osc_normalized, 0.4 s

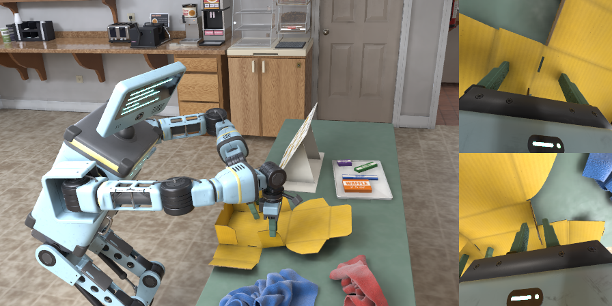R 683 -116 81, 1 0 -100, -3 -100 0, 28. L 592 124 17, 34 2 -94, 7 -100 0, 100. Base. Camera 837 -1436 952, -20 89 -40, 98 19 -5

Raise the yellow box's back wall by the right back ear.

[-0.003, 0.002, -0.011, -0.001, -0.005, -0.006, 0.59, 0.000, 0.000, 0.000, 0.000, 0.000, 0.000, -0.81, 0.000, 0.000, 0.000]
